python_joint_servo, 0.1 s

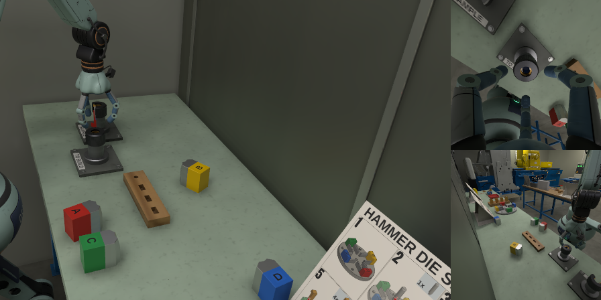R joints -36 7 129 -8 38 112, 278 203 152, 0 0 -100, 33 -94 1, 70, tips 0 -43 147, 37 22 146, -37 21 147. Torso joints 274. Base. Camera 178 -982 728, 36 80 -49, 93 -35 11
arm.servo_j([-0.620, 0.123, 2.247, -0.140, 0.663, 1.963])
arm.gripper.move(0.070)
arm.move_thumb(0.000, -0.043, 0.147)
arm.move_index(0.037, 0.022, 0.146)
arm.move_middle(-0.037, 0.021, 0.147)
torso.move(0.274)
base.move(0.000, 0.000, 0.000)

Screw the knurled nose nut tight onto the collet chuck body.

arm.servo_j([-0.630, 0.067, 2.207, -0.136, 0.768, 1.960])
arm.move_thumb(0.000, -0.042, 0.147)
arm.move_middle(-0.037, 0.021, 0.146)
